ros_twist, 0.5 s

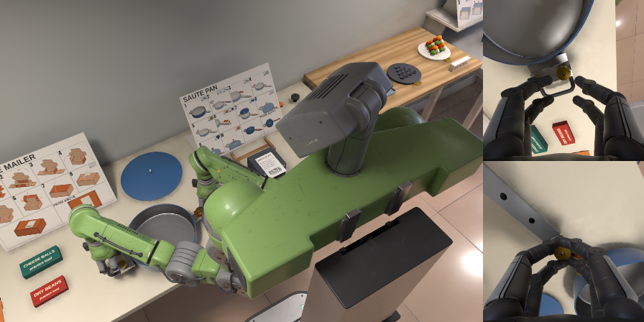R 478 128 886, 0 0 -100, -77 63 0, 0, tips 19 -8 147, 18 0 144, -18 11 147, -18 1 143. L 418 507 918, 0 0 -100, -97 25 0, 33, tips 18 24 146, 18 -25 146, -18 -24 147, -18 24 147. Base. Camera -262 354 2041, 57 -28 -77, -48 -88 -3

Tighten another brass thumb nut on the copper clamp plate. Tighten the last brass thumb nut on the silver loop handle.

right_twist: {linear: {x: 0.000, y: 0.001, z: -0.001}, angular: {x: -0.01, y: 0.00, z: -2.23}}
right_gripper: {position: 0.000}
right_thumb: {thumb_x: 0.000, thumb_y: 0.005, thumb_z: -0.002}
right_index: {index_x: 0.000, index_y: -0.003, index_z: -0.002}
right_middle: {middle_x: 0.000, middle_y: -0.003, middle_z: -0.002}
right_ring: {ring_x: 0.000, ring_y: 0.002, ring_z: -0.001}
left_twist: {linear: {x: 0.000, y: 0.000, z: 0.000}, angular: {x: 0.00, y: 0.00, z: 0.00}}
left_gripper: {position: 0.032}
left_thumb: {thumb_x: 0.000, thumb_y: 0.000, thumb_z: 0.000}
left_index: {index_x: 0.000, index_y: 0.000, index_z: 0.000}
left_middle: {middle_x: 0.000, middle_y: 0.000, middle_z: 0.000}
left_ring: {ring_x: 0.000, ring_y: 0.000, ring_z: 0.000}
cmd_vel: {linear: {x: 0.000, y: 0.000}, angular: {z: 0.000}}
